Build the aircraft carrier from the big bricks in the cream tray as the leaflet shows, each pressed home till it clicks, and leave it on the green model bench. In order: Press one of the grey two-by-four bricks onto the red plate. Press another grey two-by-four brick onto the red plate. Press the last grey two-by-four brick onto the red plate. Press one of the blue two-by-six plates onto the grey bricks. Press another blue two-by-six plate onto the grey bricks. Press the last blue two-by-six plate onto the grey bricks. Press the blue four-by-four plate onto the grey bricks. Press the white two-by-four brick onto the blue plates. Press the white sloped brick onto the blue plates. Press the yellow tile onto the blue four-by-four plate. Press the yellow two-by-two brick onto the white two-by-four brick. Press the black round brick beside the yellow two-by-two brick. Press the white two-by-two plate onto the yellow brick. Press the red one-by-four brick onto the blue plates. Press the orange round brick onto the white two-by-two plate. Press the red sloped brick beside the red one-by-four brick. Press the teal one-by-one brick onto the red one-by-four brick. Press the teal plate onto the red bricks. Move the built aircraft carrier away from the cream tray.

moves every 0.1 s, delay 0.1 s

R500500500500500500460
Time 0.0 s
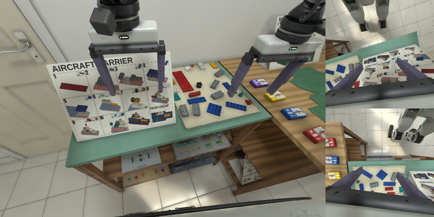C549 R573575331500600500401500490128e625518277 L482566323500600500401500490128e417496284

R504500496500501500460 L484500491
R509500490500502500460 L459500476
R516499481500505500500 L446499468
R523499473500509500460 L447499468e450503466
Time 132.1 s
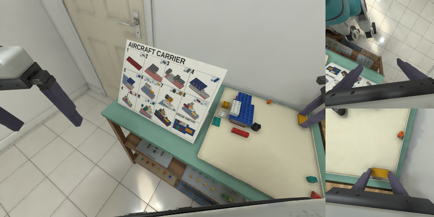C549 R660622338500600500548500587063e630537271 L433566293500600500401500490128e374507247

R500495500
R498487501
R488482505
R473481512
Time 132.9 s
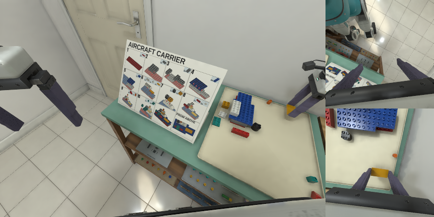C549 R642612346500600500549500587063e630533271 L433566293500600500401500490128e374507247

R451494522e488493518
R451493522
R453494521500499501500
R455496520
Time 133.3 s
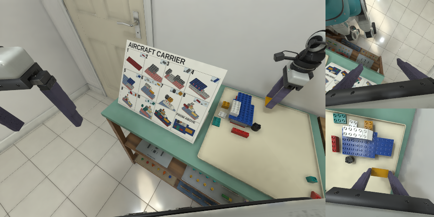C549 R620609355501600500548500588063e625531280 L433566293500600500401500490128e374508247

R459498519
R466501516
R476506511
R488511505
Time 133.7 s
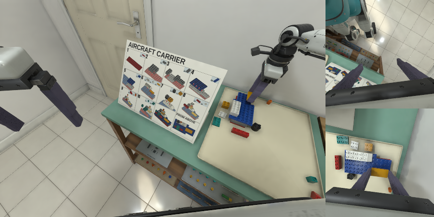C549 R604609362500600500547500588063e617531289 L433566293500600500401500490128e374508247

R497510502
hold
R500501500
hold
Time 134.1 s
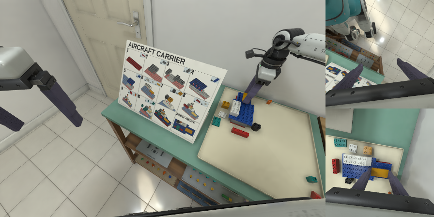C549 R602612363500600500547500588063e615532290 L433566293500600500401500490128e374508247

R500500500
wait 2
R498501499
R496503499500499500500
R497503499
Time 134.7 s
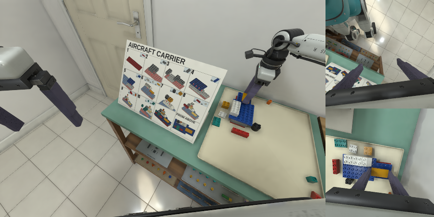C549 R601612363500600500547500588063e615532290 L433566293500600500401500490128e374508247

R498502499
R500502499
R500503500
R500507500
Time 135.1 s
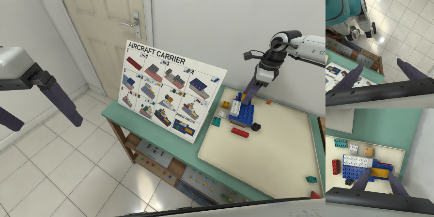C549 R600613363500600500546500589063e615533290 L433566293500600500401500490128e374508247

R500512500
R500516500
R500520500
R500519500
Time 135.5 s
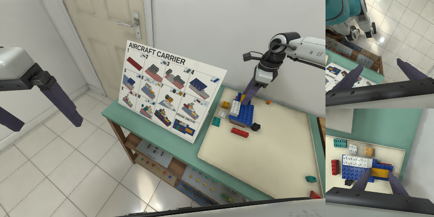C549 R601614364500600500546500589063e615534291 L433566293500600501401500490128e374508247

R500518500
R500510500
R500502500
R500500500
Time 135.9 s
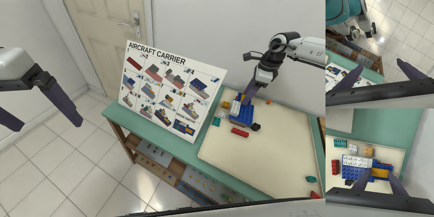C549 R601614363500600500546500589063e615533291 L433566293500600500401500490128e374508247

hold
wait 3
R500500500500500500510
R500500500500500500508
hold
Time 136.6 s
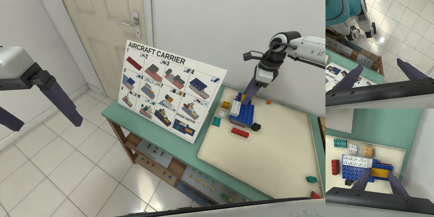C549 R600614363500600500546500589063e615533290 L433566293500600500401500490128e374508247

hold
hold
hold
R500498500
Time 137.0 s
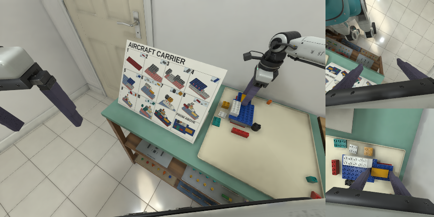C549 R600614363500600500546500589071e615533290 L433566293500600500401500490128e374508247

R500493500
R500492500
R500496500
hold
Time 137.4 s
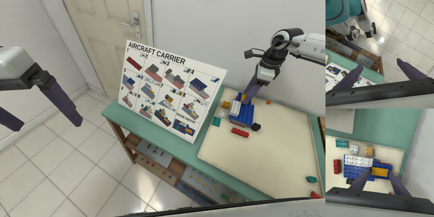C549 R600612363500600500546500589071e616532290 L433566293500600500401500490128e374508247

hold
R500500500500500500463
hold
hold
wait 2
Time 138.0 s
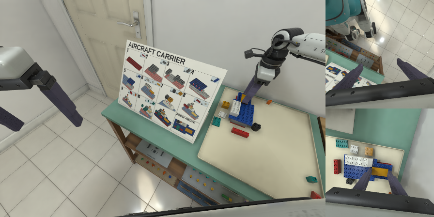C549 R600612363500600500546500589048e615532290 L433566293500600500401500490128e374508247

hold
R500502500
R500504500
R500507500
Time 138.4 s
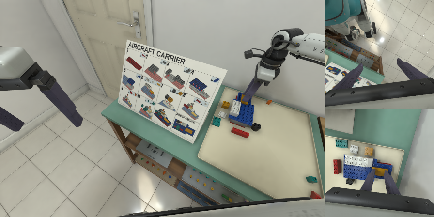C549 R600612363500600500546500589034e615532290 L433566293500600500401500490128e374508247

R500510500
R500512500
R500518500
R500520500e498504502 Le500500499
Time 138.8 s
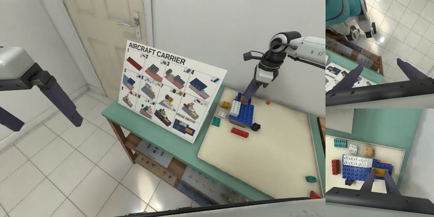C549 R601614364500600501546500589034e616534291 L433566293500600501401500490128e374508247

R501521500
R501517500
R501509500
R500503500
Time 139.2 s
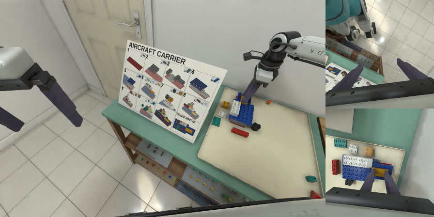C549 R601613364500600500546500589034e615533292 L433566293500600501401500490128e374507247

R500497500
R500494500
R500494500
hold
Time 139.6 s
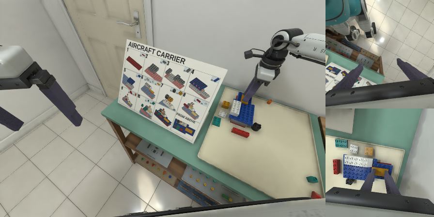C549 R601612363500600500546500589034e615532290 L433566293500600500401500490128e374507247

hold
hold
hold
R499492500500500500510
R495484500
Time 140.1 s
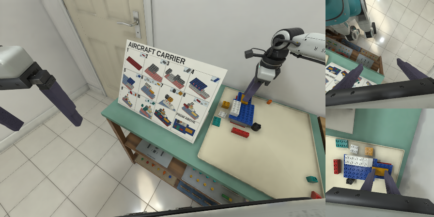C549 R601611363500600500546500589034e615532290 L433566293500600500401500490128e374507247

R482483497
R468488495500499500500
R459497494500498500500
R458505494
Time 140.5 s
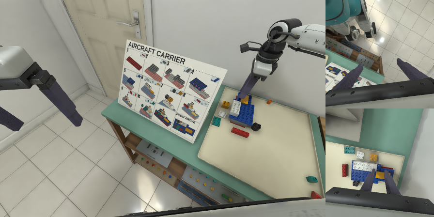C549 R590605361500600500545500589034e615529290 L433566293500600500401500490128e374507247

R467513496499499500500
R479519497e492503507
R490519498
R497514500
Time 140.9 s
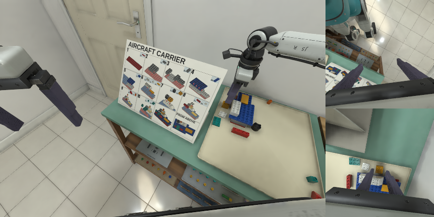C549 R578611359501600500544500590044e611529293 L433566293500600500401500490128e374507246

R500508500
hold
hold
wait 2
R502504499500499500500
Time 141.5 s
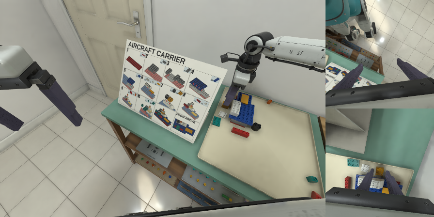C549 R578614359500600500544500590044e611531294 L433566293500600500401500490128e374507247

R503508498
R502511499500499500500
R501512500
R500511500
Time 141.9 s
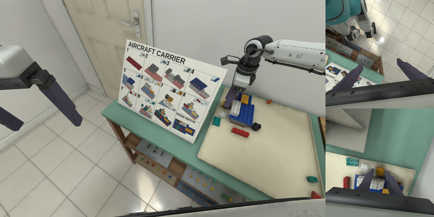C549 R579617359500600500543500590044e611532294 L433566293500600500401500490128e374507247

R500510500
hold
hold
hold
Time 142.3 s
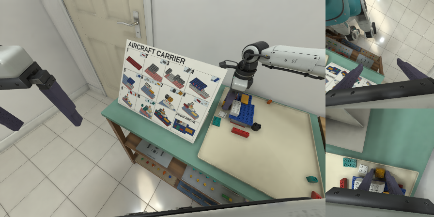C549 R579621359500600500543500590044e611534294 L433566293500600500401500490128e374507246

R500500500
hold
hold
R500500500500500500476
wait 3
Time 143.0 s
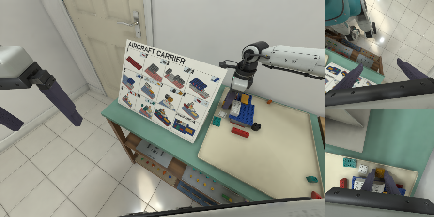C549 R579621359500600500543500590031e611534294 L433566293500600500401500490128e374507247

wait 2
R500496500
R500487500
R500475499
R501465498
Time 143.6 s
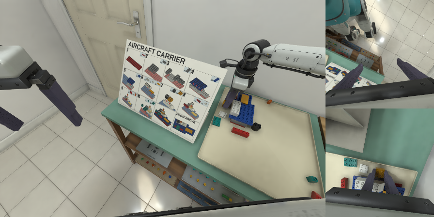C549 R579618359500600500543500590031e611533294 L433566293500600500401500490128e374507246

R505461492500501500500
R509463482500503500500
R512478478
R511499480499502500500
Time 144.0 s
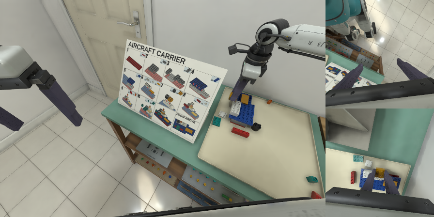C549 R581602355500600501545499589031e617527289 L433566293500600500401500490128e374507246

R507512486
R504515494
R501511498
R500505500
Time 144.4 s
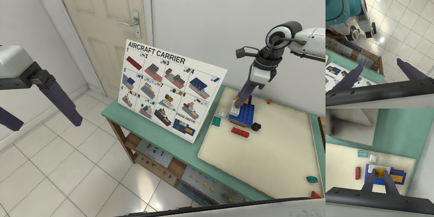C549 R584605349500600500546500589031e621528284 L433566293500600500401500490128e374507247

R500501500
hold
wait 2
R500501500
R501502500e499497501
